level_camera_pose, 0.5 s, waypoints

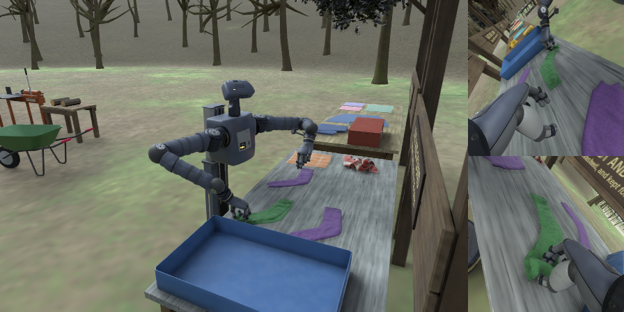R 14 800 1312, 3 100 0, 98 -3 18, 19, tips 15 29 124, 23 63 125, 6 63 125, -10 40 66, -22 39 59. L 374 665 1653, -1 100 -1, 50 2 87, 44, tips 15 -17 124, 24 -76 125, 6 -76 125, -10 -40 66, -22 -39 60. Base. Camera 1616, -1 34 94, 100 2 0
R503700578503600500598497518019t500500500i500500500m500500500r500500500l500500500 L593666663499600499550502587044t500500500i500500500m500500500r500500500l500500500 B500500500

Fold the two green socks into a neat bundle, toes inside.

R504702578502600500598498518004t500508500i500492501m500493501l500500499 L593666663500600499550501587044t500501500m500501500r500499500l500500499
